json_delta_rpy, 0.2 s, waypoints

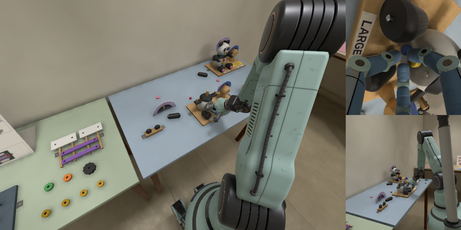R 372 -301 58, 60 -3 -80, 80 -2 60, 11, tips 0 -12 147, 13 7 147, -12 7 147. Base. Head -31 52. Camera 37 171 675, 53 -32 -79, -51 -86 0

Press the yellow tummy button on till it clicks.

{"arm": {"position": {"x": 0.7, "y": 0.0, "z": 0.0}, "rotation": {"roll": 0.0, "pitch": -0.1, "yaw": 0.0}, "grip": 0.01, "thumb": {"thumb_x": 0.0, "thumb_y": 5.0, "thumb_z": 0.0}, "index": {"index_x": -5.0, "index_y": -3.0, "index_z": 0.0}, "middle": {"middle_x": 5.0, "middle_y": -2.0, "middle_z": 0.0}}, "base": {"forward": -0.3, "left": 0.2, "turn_left": 0.0}, "head": {"pan": 0.8, "tilt": 0.0}}
